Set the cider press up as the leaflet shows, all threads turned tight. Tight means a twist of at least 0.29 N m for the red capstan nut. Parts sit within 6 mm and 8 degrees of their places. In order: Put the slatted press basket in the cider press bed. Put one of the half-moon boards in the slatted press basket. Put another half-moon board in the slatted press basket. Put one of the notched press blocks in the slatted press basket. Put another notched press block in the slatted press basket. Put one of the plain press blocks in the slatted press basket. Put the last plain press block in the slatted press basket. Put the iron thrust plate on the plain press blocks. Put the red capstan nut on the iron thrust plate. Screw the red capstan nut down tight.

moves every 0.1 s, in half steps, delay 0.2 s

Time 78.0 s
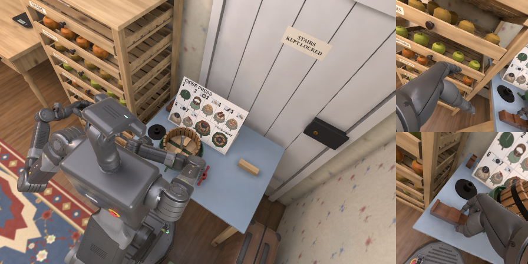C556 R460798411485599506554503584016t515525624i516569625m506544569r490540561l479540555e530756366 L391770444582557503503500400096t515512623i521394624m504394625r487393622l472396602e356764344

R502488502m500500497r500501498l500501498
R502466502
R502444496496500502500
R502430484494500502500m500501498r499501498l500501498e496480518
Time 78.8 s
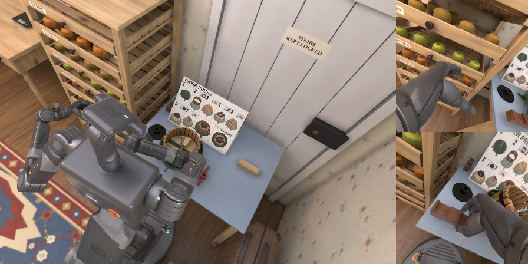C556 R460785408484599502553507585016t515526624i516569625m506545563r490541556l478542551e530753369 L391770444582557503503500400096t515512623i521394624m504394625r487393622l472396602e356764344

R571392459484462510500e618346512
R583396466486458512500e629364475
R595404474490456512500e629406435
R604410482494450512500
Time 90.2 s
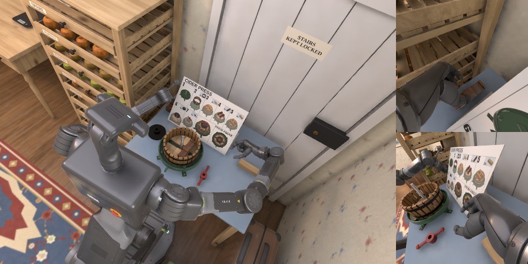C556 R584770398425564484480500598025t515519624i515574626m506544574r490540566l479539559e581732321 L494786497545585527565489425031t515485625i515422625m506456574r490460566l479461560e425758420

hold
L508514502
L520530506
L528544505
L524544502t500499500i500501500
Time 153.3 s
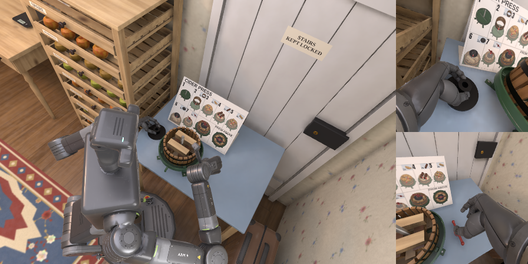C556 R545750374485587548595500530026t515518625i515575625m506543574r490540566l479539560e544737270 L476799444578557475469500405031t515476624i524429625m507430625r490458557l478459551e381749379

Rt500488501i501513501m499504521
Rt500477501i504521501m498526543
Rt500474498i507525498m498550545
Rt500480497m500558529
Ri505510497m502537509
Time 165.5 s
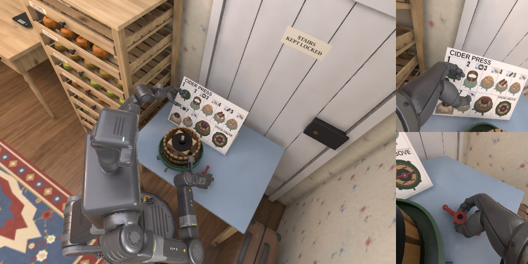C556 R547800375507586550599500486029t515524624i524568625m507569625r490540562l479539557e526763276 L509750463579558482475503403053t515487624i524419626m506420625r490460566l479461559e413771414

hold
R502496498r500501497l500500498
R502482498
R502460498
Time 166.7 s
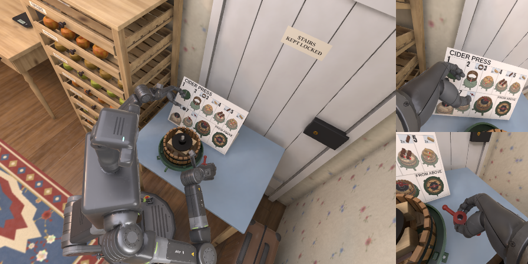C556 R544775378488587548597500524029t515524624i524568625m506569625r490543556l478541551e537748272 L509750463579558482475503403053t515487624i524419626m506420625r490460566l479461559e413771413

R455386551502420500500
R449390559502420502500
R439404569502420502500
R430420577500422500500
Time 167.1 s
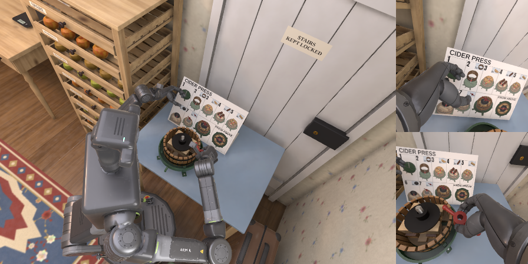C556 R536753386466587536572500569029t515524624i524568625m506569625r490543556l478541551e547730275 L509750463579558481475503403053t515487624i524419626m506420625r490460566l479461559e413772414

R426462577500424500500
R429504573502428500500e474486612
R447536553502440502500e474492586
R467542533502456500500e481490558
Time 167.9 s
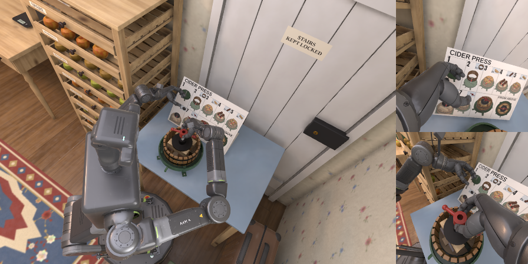C556 R515746408450586498496500600029t515524624i524568625m506569625r490543556l478541551e544719307 L509750463579558481475503403053t515487624i524419626m506420625r490460566l479461559e413772413

Rt505532488l500501500
hold
hold
R500504498498500496500e500490504
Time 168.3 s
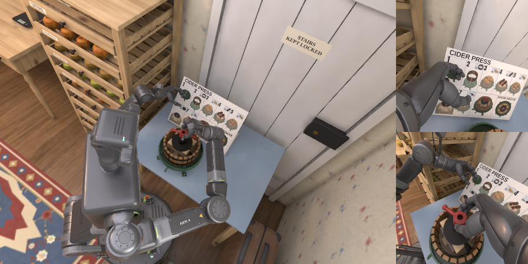C556 R515746408450586498496500600029t515524624i524568625m506569625r490543556l478541551e544719307 L509750463579558481475503403053t515487624i524419626m506420625r490460566l479461559e413771413

R500512500498500492500e502484504
R500516500e502482504
R500514500e502486502
R500510498e502488500
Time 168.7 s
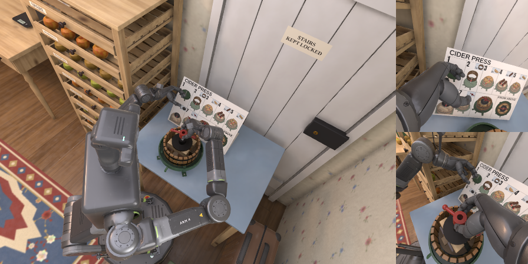C556 R515747408452588498496501600029t515524624i524568625m506568625r490543556l478542551e544717307 L509750463579558482475503403053t515487624i524419626m506420625r490460566l479461559e413771413

R502508496500504500500e504488496
R502504496500526500500e510480482
R502504494498550498500
R498504490498568500500e519466460
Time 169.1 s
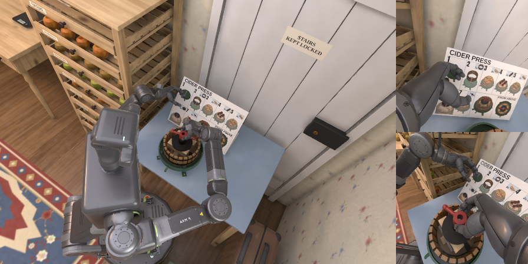C556 R515750408453588498497501600029t515524624i524568625m506568625r490543556l478542551e545715307 L509750463579558481475503403053t515487624i524419626m506420625r490460566l479461559e413772413

R496504490500572500500e511498470
R496504490500574500500e502526484
R496504492500580500500i497482494m500485495
R494504492500588500500
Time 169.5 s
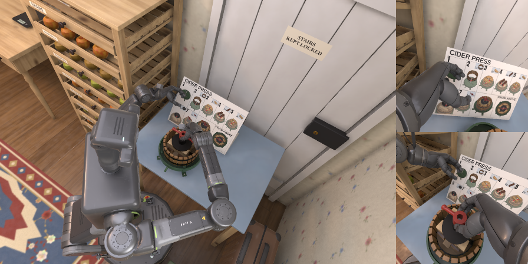C556 R515750408456588515534501594028t515525624i525568625m506568625r490543556l478542551e548710300 L509750463579558481475503403053t515487624i524419626m506420625r490460566l479461559e413772413

R494502492500584500500
R494502494500574500500
R496502496500552500500
hold
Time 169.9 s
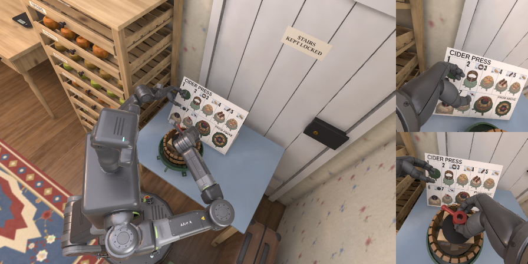C556 R515750407470588536577501564028t515525624i525568625m506568625r490543556l478542551e547714303 L509750463579558481475503403053t515487624i524419626m506420625r490460566l479461559e413771413

R500502498500508500500
hold
hold
Rt504523493i497487496m500489496
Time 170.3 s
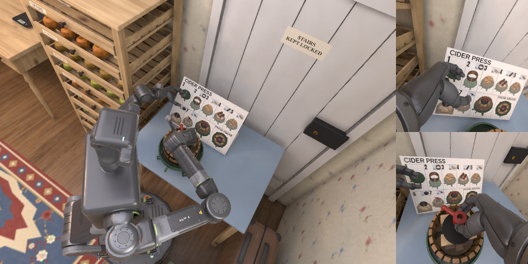C556 R515750407479588542590500544028t515525624i525568625m506568625r490543556l478542551e545716308 L509750463579558482475503403053t515487624i524419626m506420625r490460566l479461559e413771413

R500500500t501507499i499496499m500497499
Rt500499500i500501500m500501500
Rt500499500i500501500m500501500
Rt500499500i500502500m500502500
Rt500498500i500502500m500502500
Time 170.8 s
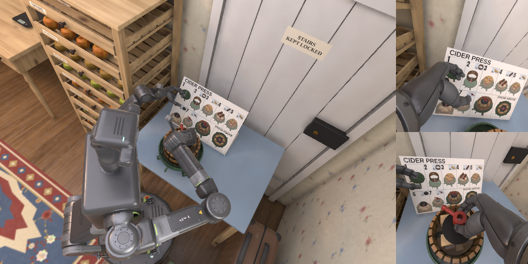C556 R515750407479588542590500544032t515523624i525570626m506569625r490543556l478542551e544716308 L509750463579558481475503403053t515487624i524419626m506420625r490460566l479461559e413771413

Rt500494500i500506500m500506500r500499502l500499501
Rt500490500i500510500m500512500r500498504l501498503
Rt500492500i499508500m501510500r500499503l501498506
Rm501505500r500499506l500499504
Rt500499500r500499505l500500502
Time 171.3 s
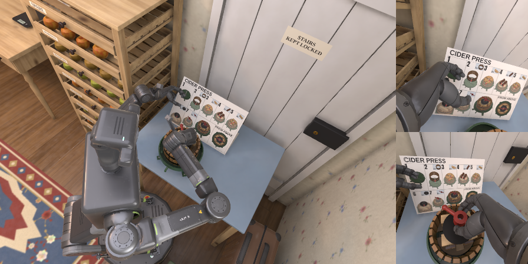C556 R515751407479588542590500544043t515517624i525575626m506576625r490542558l478541552e544716308 L509750463579558481475503403053t515487624i524419626m506420625r490460566l479461559e413771413

R502488498m500499500r500500504l500500502
R502468498r500500502e504468504
R504444498496488498500r500500502e508426500
R506422498490470494500l500500502e510386492
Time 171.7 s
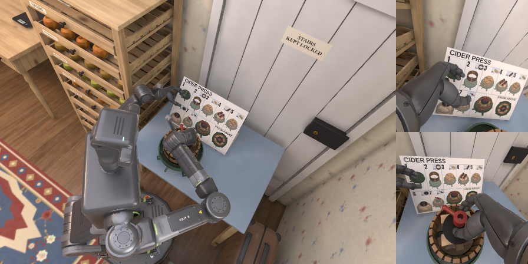C556 R515750407479588542590500544053t515513624i524580626m507581625r490541564l478540556e544716308 L509750463579558482475503403053t515487624i524419626m506420625r490460566l479461559e413771413

R518412494482452488500e509358474
R530410485480440484500e503364464
R542444477480436482500r500500501l501499501e503410456 Le500496500
R545510473484436482500e509480464
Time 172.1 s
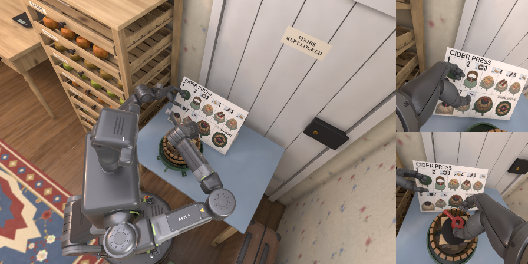C556 R516738407476591533581500558052t515513624i524580626m506581625r490541565l478540559e546697306 L509750463579558481475503403053t515487624i524419626m506420625r490460566l479461559e413772413

R538560477486444482500
R526568485490456484500
R514542492496472490500
R504520494
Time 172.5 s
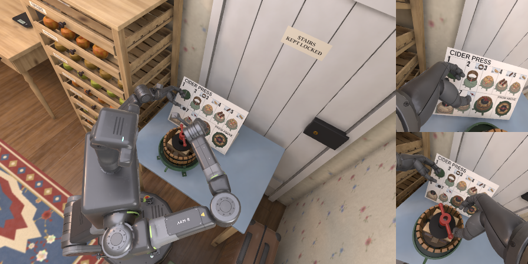C556 R523736402479597512551501586052t515513624i524580626m506581625r490540566l479539560e548688299 L509750463579558481475503403053t515487624i524419626m506420625r490460566l479461559e412771413

R502504496500496498500
hold
hold
Rt501500500i500501500
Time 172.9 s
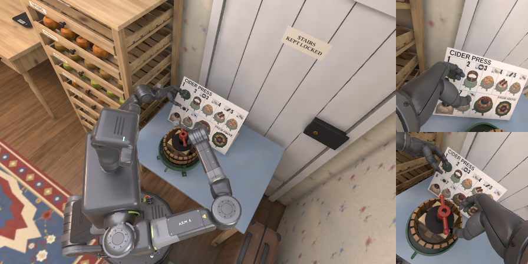C556 R525742400482598508540500592052t515513624i524580626m506581625r490540566l479539560e548692298 L509750463579558481475503403053t515487624i524419626m506420625r490460566l479461559e413771414

Rt516508501i501510500m500504501r500499501
Rt541528494i502529495m500516502r499500516l500499504
Rt553551478i502549483m499543497r496527548l496508529
Rt539567461i502550474m498558484r491578547l488542544
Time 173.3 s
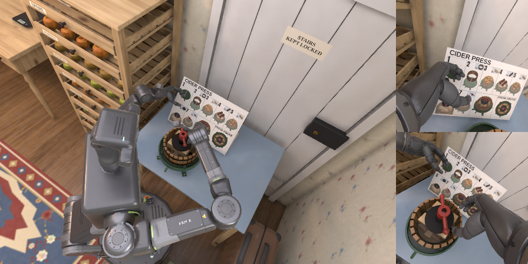C556 R525742401482598507540500592053t523516625i524585626m506583626r490540567l479539560e548692298 L509750463579558481475503403053t515487624i524419626m506420625r490460566l479461559e413771414

Rt502569453i501531481m498550480r493599518l478576526
Ri500513490r496577489l483573501
Rt488520486i500506494m499511491l493541487
Rt495501501i496493506m499499500r500510492l500514489
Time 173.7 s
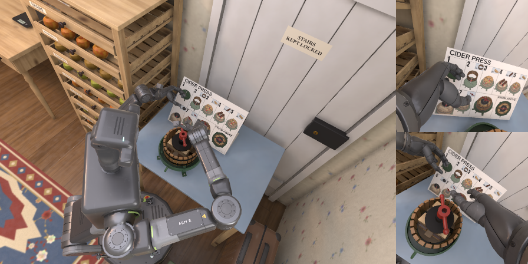C556 R525742401482598507540500592035t569591582i527638603m505644612r482622615l462592604e548692298 L509750463579558481475503403053t515487624i524419626m506420625r490460566l479461559e413771414

Rt498485510i491464523m499457518r501482511l501498502
Rt489472513i491429528m500411503r504429513l507463513
Rt477459508i495420516m502404467r507403480l515427496
Rt468457496i499443503m503438454r506424452l516429468
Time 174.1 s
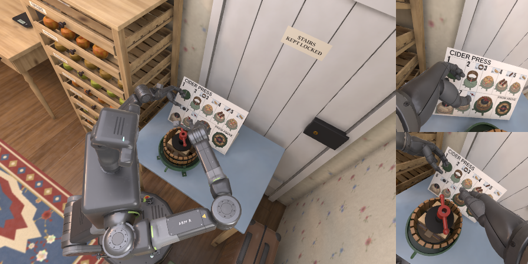C556 R525742401482598508540500592014t557595583i520621616m503626621r483631610l460615592e548692298 L509750463579558481475503403053t515487624i524419626m506420625r490460566l479461559e413771413

Ri500475497r504467453l507458460
Rr501495478l504489473
Rt493493498i500497499m500499494r500499493l504500492
R500502498t497498498i500496499m500500495r500500496l501500495
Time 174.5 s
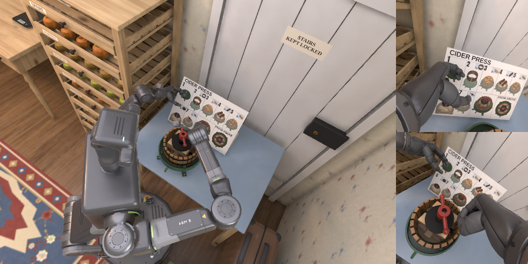C556 R525742400482598508540500592000t526549583i516554626m506544580r490540571l476538567e548692298 L509750463579558481475503403053t515487624i524419626m506420625r490460566l479461559e413771413

R500518498t498498499i500496499l501501496
R500538496m500500498
R498546494
R492542488
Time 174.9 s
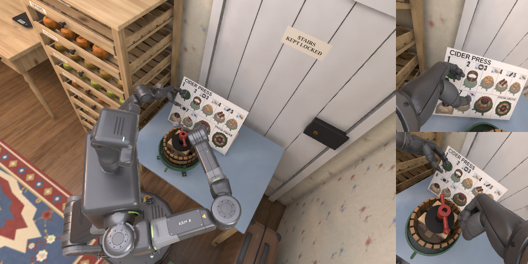C556 R525744400482598507540500592000t522545581i517549625m506544575r490540567l477539560e548692298 L509750463579558481475503403053t515487624i524419626m506420625r490460566l479461559e413771414

R476526478
R459514469e502500492
R432504479e496492512
R416502498e489512538
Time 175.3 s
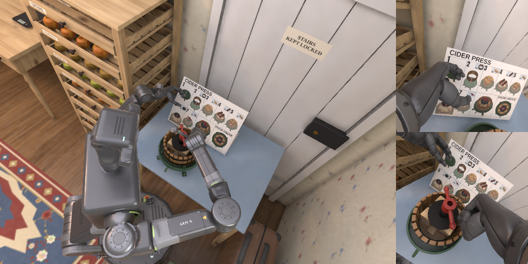C556 R522751398482598508540500592000t521544581i517548625m506544574r490540566l478539560e549697298 L509750463579558481475503403053t515487624i524419626m506420625r490460566l479461559e413771414

R413502536500500500500e477532574
R431500571
R476498592i500499500
R520500592
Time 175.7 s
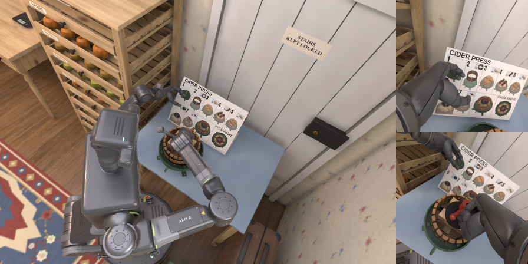C556 R507752400483598508540500591000t521544581i517548625m506544574r490540566l478539560e547699303 L509750463579558482475503403053t515487624i524419626m506420625r490460566l479461559e413771413

R569500565
R595500530
R600500480
R581500438i500503501e533500431
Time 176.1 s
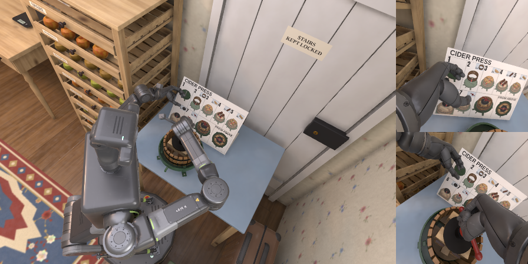C556 R512752416483598507540501592000t521544580i518546624m506544574r490540566l478539560e542702316 L509750463579558482475503403053t515487624i524419626m506420625r490460566l479461559e413771413

R538500411e536494417
R492500404i500502501e527492425
R443502423e515496454
R415500456i499500500e500496498
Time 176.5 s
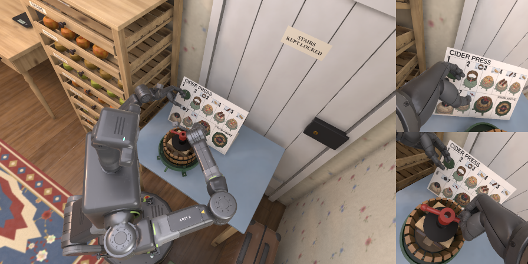C556 R524753405483598508540500591000t521544580i518548625m506544574r490540566l478539560e547702304 L510750463579558481475503403053t515487624i524419626m506420625r490460566l479461559e413772414

R406500506e485500548
R419500548e470500581
R456500581i500497499e462502591
R498498594e465502575
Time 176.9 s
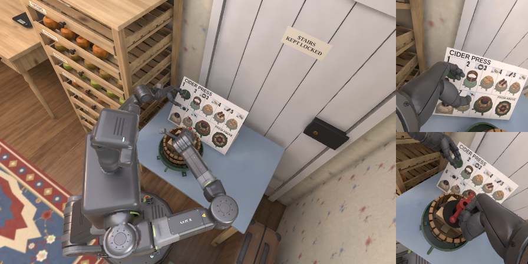C556 R509753399483598508541500591000t521544580i517550625m506544574r490540566l478539560e548702301 L509750462579558481475503403053t515487624i524419626m506420625r490460566l479461559e413771413

R549500577e477506546
R581500548e494508512
R598500500i499502501e515508472
R591500458i499503501e529506441
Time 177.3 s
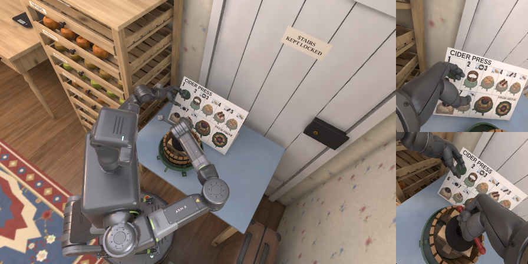C556 R510753415483598507540501592000t521544580i518546624m506544574r490540566l478539560e542702316 L509750463579558481475503403053t515487624i524419626m506420625r490460566l479461559e413771413

R558502419e536502419
R516502402e534498413
R464500411
R425500437
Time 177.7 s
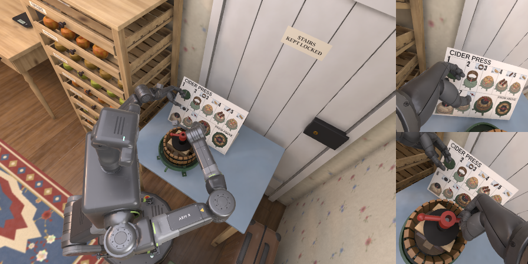C556 R524753407483598508540500591000t521544580i517550625m506544574r490540566l478539560e546703306 L510750463579558481475503403053t515487624i524419626m506420625r490460566l479461559e413772414

R402500486i500498499
R405500530i500497499
R435500573e464500591
R476500592e460498587
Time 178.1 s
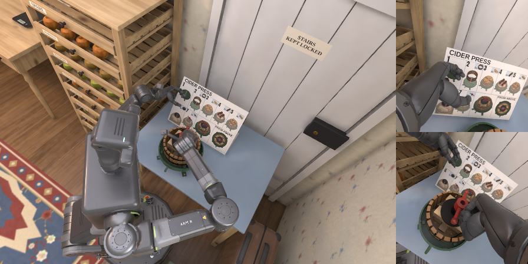C556 R511754398483598508541500591000t521544580i517548625m506544574r490540566l478539560e549703300 L509750462579558481475503403053t515487624i524419626m506420625r490460566l479461559e413772414

R530500591e469500563
R571500569e483506532
R600500524e506508488
R604500478i499503501e523506454
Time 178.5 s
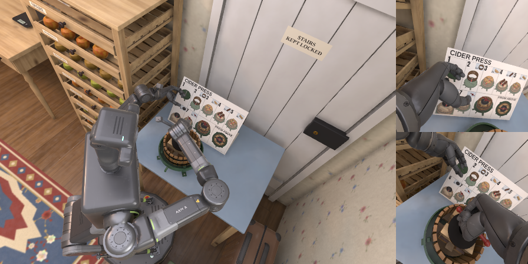C556 R508754414483598507540501592000t521544580i518546624m506544574r490540566l478539560e542703315 L509750463579558481475503403053t515487624i524419626m506420625r490460566l479461559e413771413

R581502430i499503501e538502419
R542500401i499503501e538500407
R494500400e530498419
R464498417e517498444
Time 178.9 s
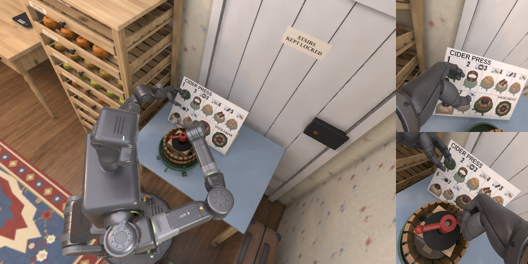C556 R525755409482598508540500592000t521544580i517549625m506544574r490540566l478539560e545704309 L509750463579558481475503403053t515487624i524419626m506420625r490460566l479461559e413771413

R463500453i500498499e506498476
R482498482i500497499
hold
Ri499500500
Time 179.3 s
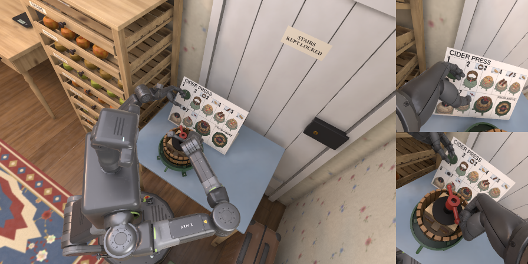C556 R520755396483598508541499591000t521544580i517550625m506544574r490540566l478539560e550704296 L509749463579558482475503403053t515487624i524419626m506420625r490460566l479461559e413771414

Ri500498499
Ri500497499
hold
Ri500499500
Ri500497499
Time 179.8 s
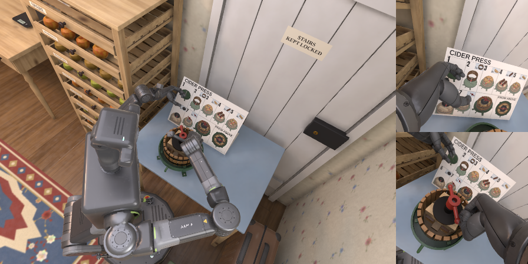C556 R520755396483598508540500591000t521544580i517549625m506544574r490540566l478539560e550704296 L509750463579558481475503403053t515487624i524419626m506420625r490460566l479461559e413771413

R482500496
R452500493
R422500508
R413498538i500498499
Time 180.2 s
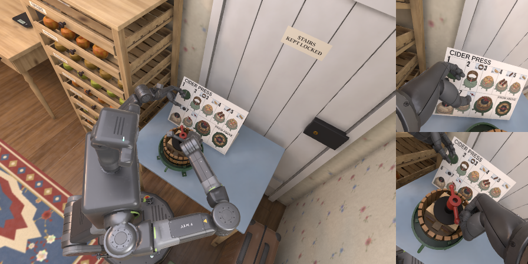C556 R518755395483598508540500591000t521544580i517548625m506544574r490540566l478539560e550704296 L509750463579558481475503403053t515487624i524419626m506420625r490460566l479461559e413771413

R435498571e466500591
R470500595e460498591 L500498500
R518502594e467500567
R561500577i499503501e479504538
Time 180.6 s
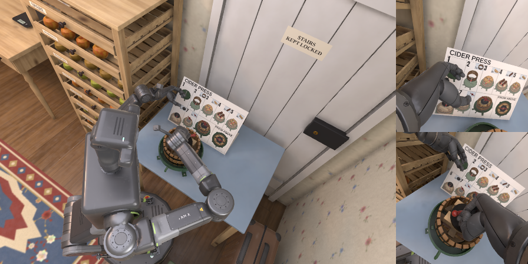C556 R504755404483598508540500592000t521544580i518544623m506544574r490540566l478539560e546705308 L509750463579558482475503403053t515487624i524419626m506420625r490460566l479461559e413771413

R591500540e498506504
R606500498i499504502e517506468
R593500460e529504443
R567502431e533502427
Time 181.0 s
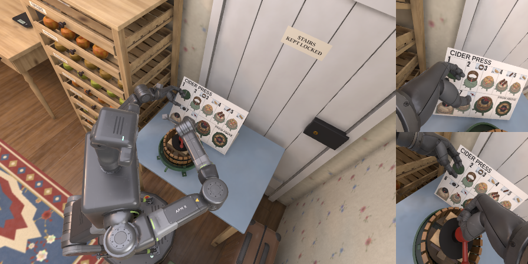C556 R515755417482598507540500592000t521544580i518545623m506544574r490540566l478539560e541705317 L509750463579558481475503403053t515487624i524419626m506420625r490460566l479461559e412771414

R534502423
R507500430
R491498446
R483498460
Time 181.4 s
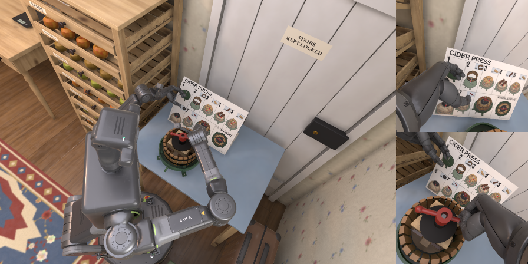C556 R527756405483598508540500591000t521544580i517549625m506544574r490540566l478539560e547705304 L509749463579558482475503403053t515487624i524419626m506420625r490460566l479461559e413771414

R485500470i501496499
R484500478
R486500484
Ri501491497
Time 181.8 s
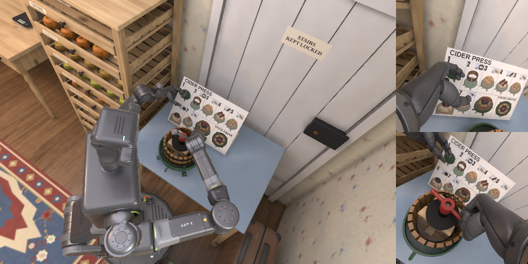C556 R524755399483598508541499591000t521544580i516556627m506544574r490540566l478539560e549706297 L509750463579558481475503403053t515487624i524419626m506420625r490460566l479461559e412771414

Ri501489497
Ri502487496
Ri502485496
R494500494i503484495
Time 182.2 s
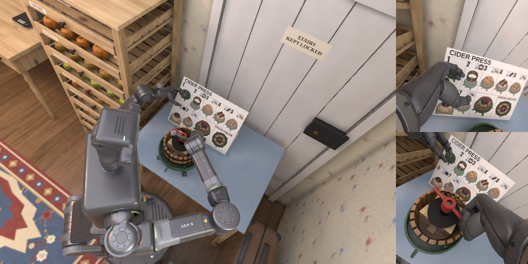C556 R523755398483598508541500591000t521544580i515559627m506544574r490540566l478539560e549706296 L510750463579558481475503403053t515487624i524419626m506420625r490460566l479461559e413771414

R490500492i503483495
R488500490i503482494
R484500488i503482494
R484500488498498502500i503480493
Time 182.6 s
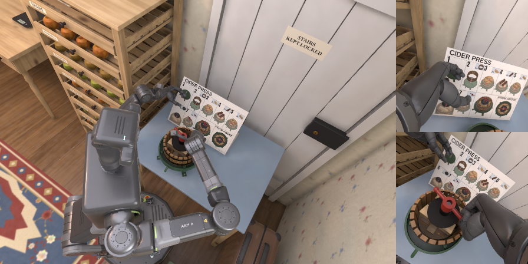C556 R523755398483598508541500591000t521544580i516558627m506544574r490540566l478539560e549706296 L510750463579558481475503403053t515487624i524419626m506420625r490460566l479461559e413771413

Ri504479493
Ri504478492
Ri504476492
hold
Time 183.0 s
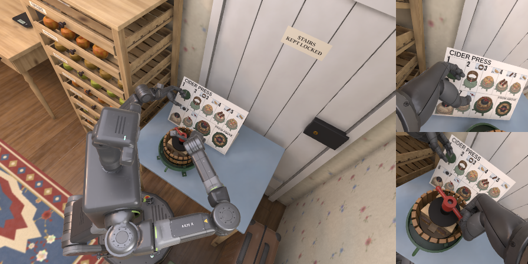C556 R523755397483598508541500591000t521544580i518558627m506544574r490540566l478539560e550706296 L510750463579558481475503403053t515487624i524419626m506420625r490460566l479461559e413771413

Ri500475490
R490494500i505475490
R498484514
R500466520502496500500i505475490
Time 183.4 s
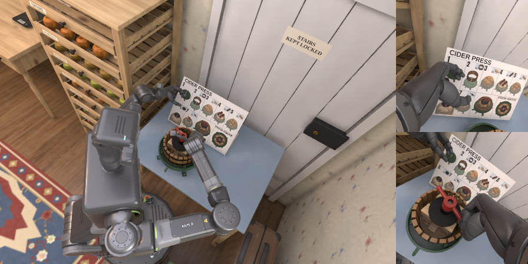C556 R523756397483598507541500591000t521544580i516555627m506544574r490540566l478539560e550706296 L510750463579558481475503403053t515487624i524419626m506420625r490460566l479461559e412771413

R496442514e496466516
R498426500508504512500e502468492
R512418490513518528500i501494497
R536418477523530546500i499502501
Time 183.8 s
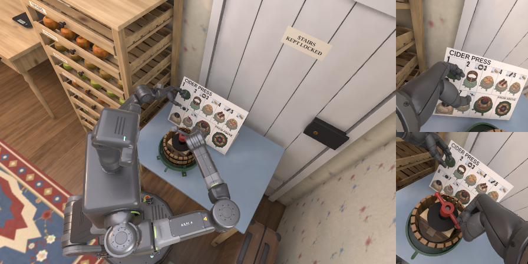C556 R523749400482598508540500592000t521542581i519540621m506544574r490540566l478539560e549703298 L509749463579558482475503403053t515487624i524419626m506420625r490460566l479461559e413771413

R557420463533536557500i499504502
R573438449539538559500i499504502
R583460440541538557500
R579482442539534549500i500502501
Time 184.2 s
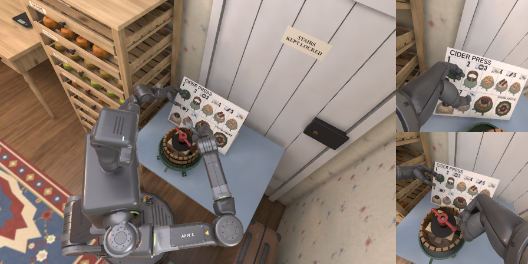C556 R529733396458586530557499582000t521543581i518543623m506544574r490540566l478539560e551704287 L509750463579558481475503403053t515487624i524419626m506420625r490460566l479461559e412771413

R565496451533528537500i499504501
R539502469522518522500i499503501
R518500486510508510500
R504498496
